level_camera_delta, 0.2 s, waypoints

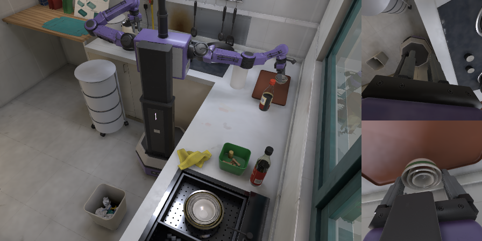R 761 1019 1496, 27 95 -15, 49 0 87, 86. L -326 819 1805, 0 100 0, 87 0 50, 30. Base. Camera 1899, 1 70 71, 100 -2 0

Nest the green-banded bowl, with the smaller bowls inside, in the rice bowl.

R455472526500475500490 L499500500500499500500 B500500501
